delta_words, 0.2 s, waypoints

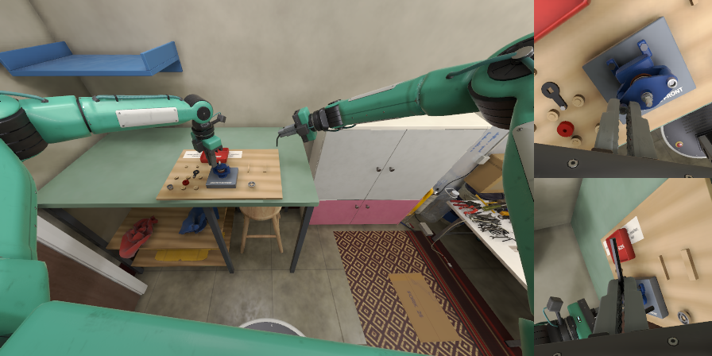R 59 358 620, -81 50 30, 47 87 -16, 4. L -208 433 529, 0 100 0, 76 0 -65, 9. Camera 535, 0 70 72, 100 0 0

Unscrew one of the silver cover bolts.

R right 0 close 4 L away 1 ccw 31 close 3
